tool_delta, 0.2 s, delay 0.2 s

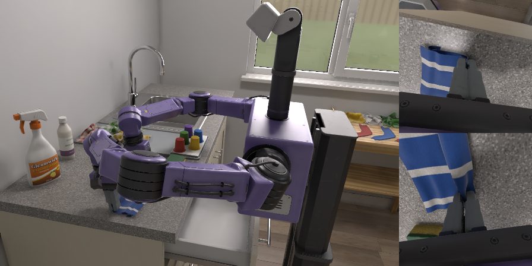R -195 624 1019, 15 99 -3, -96 15 23, 8. L -241 623 818, 14 99 -3, -97 14 22, 4. Base. Camera 1555, 2 41 91, 100 -4 0

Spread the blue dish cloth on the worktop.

R500505493500500500538 L500505495502500500542
